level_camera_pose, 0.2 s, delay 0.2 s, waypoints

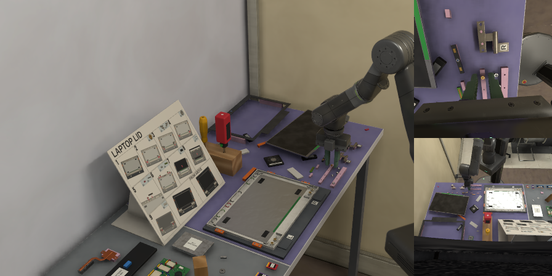R 372 1118 1624, 0 100 0, 84 0 -54, 20. Base. Camera 1142, -4 52 86, 100 7 0
R593779656500600500584500446020 B500500500

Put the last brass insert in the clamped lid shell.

R593779656500600500584499446011
